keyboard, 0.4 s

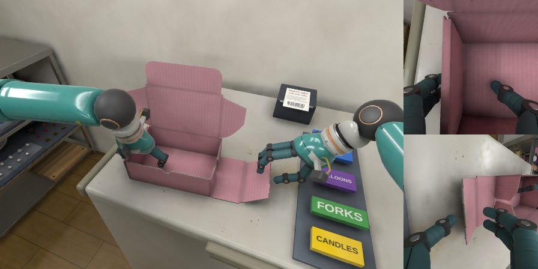R 165 434 342, -60 79 14, -77 -61 18, 42, tips 0 -31 146, 12 28 146, -12 28 146. L -150 466 411, 3 95 32, 96 7 -28, 65, tips 0 41 145, 12 -41 147, -12 -41 146. Base. Camera 1269, 0 68 74, 100 0 0

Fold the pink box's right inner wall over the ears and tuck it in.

R> a24 r4 w6 x4 thumb 0 2 -1 middle 0 -1 0 L> z9
